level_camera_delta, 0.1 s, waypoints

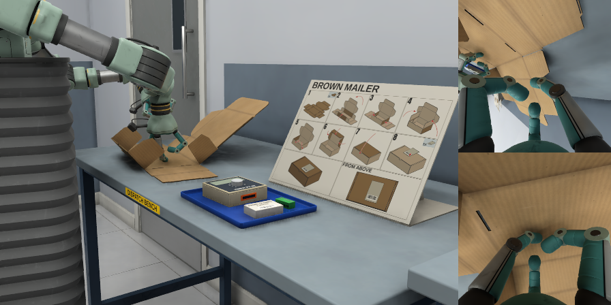R -203 314 1440, 3 99 10, 27 -11 96, 14, tips 0 7 142, 17 10 109, -17 10 108. L -239 234 1734, 49 75 -45, -13 57 81, 9, tips 0 0 146, 16 -9 108, -16 -10 108. Base. Camera 1125, 0 20 98, 100 0 0

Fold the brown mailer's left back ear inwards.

R499521495497499501519t500459516i499500501m500499500 L536538526493503489501t500499499i500501501m500500501 B500500500
